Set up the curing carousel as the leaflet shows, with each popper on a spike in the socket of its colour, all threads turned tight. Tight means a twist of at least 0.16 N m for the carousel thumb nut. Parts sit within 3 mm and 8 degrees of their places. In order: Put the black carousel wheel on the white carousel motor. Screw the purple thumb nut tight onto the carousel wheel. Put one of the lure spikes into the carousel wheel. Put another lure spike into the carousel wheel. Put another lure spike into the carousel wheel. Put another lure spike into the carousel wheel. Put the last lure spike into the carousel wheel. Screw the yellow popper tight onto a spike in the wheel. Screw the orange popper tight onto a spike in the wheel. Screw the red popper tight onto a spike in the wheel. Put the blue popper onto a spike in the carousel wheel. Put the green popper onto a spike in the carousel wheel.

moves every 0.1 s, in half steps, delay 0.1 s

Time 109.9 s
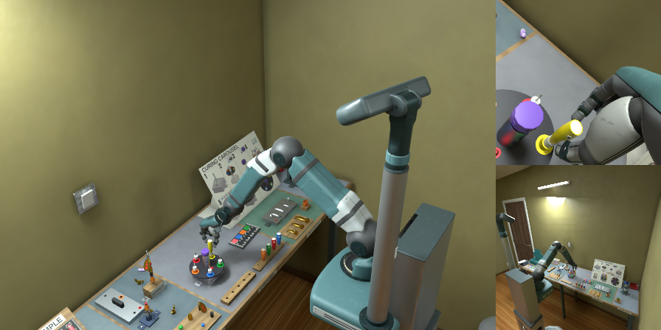C531 R452801610498600498421500561016t515525625i515569626m506543570e523680564

R505502503481538521500m500500502
R503502502488524514500m500500502
Rm500500502
hold
hold
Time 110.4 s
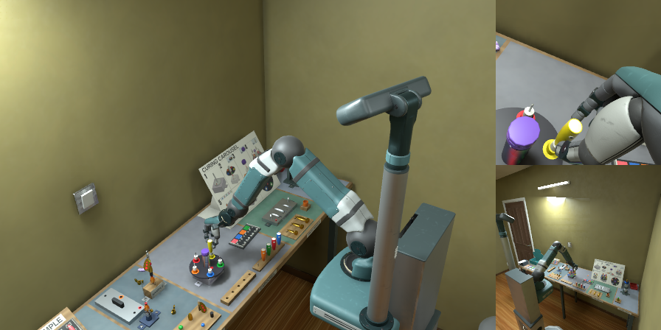C531 R452802610483598487439500579016t515525625i515568626m506543574e523680565

Rt500506500i500494500
hold
Rt500506500i500494500
Rt500505500i500494500
Rt500505500i501494500
Rt500503499i500496499
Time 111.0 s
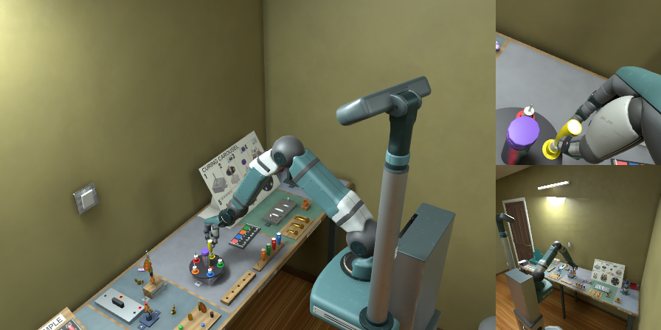C531 R452802610483598487439500579006t515531625i515562626m506543574e523680565

Rt500504498m500500498
Ri500496498m500500497
R498500499502494497500m500500497
R498498499510482490500t500503499m500500497
R497498498513474485500
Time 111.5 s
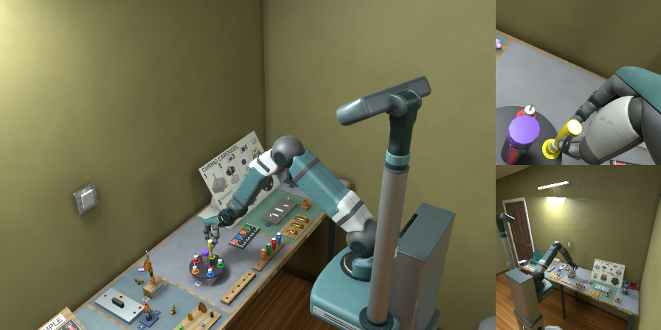C531 R452802610485598488436500577006t515531624i515561626m507543571e523680565

R497500498515472486500
R497500498515472486500
R497498498516472487500
R498498496518470488500
R498500496517470490500
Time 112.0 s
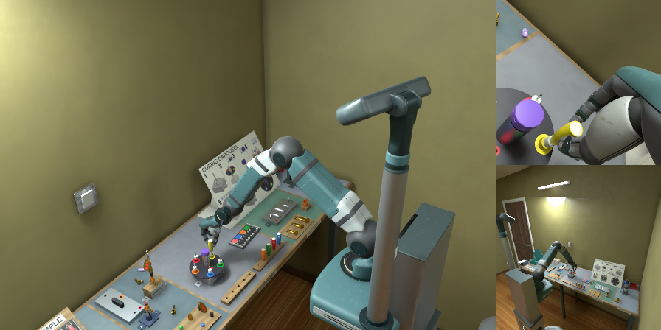C531 R452801610500600501418500557007t515531624i515561625m507543569e523681564

R498500496517472490500
R498500496518472491500
R498500496518472491500
R501502496520472492500
R501502496521472495500
